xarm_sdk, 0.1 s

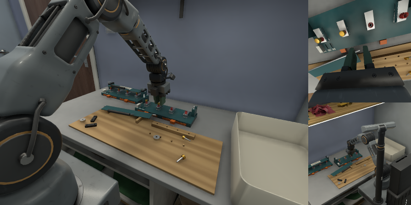R 591 -23 98, 20 -2 -98, -13 -99 -1, 21. Base. Camera 11 -287 377, 81 42 -41, 46 -89 1
arm.set_servo_cartesian([591.4, -22.9, 98.1, -179.7, -11.6, -7.6])
arm.set_gripper_position(186)
base.move(0.0, 0.0, 0.0)

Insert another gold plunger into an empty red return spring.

arm.set_servo_cartesian([558.8, -51.6, 97.3, -180.0, -2.7, -10.6])
arm.set_gripper_position(258)
